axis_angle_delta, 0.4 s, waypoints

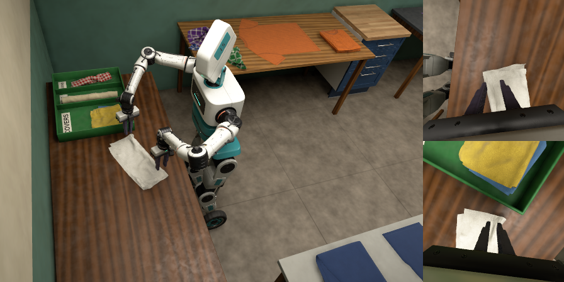R 510 -154 75, 5 2 -100, -94 -33 -5, 19. L 387 163 95, 7 2 -100, 94 33 7, 38. Base. Camera 687 1254 1606, -31 -59 -74, -93 34 12

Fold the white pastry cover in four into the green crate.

right position: 9.1 1.7 -1.5; rotation: -0.37 0.93 -0.06 3.5; gripper: 1.6
left position: 6.6 1.0 2.2; rotation: -0.35 0.93 -0.01 3.8; gripper: 5.4
base: 0.0 0.0 0.0
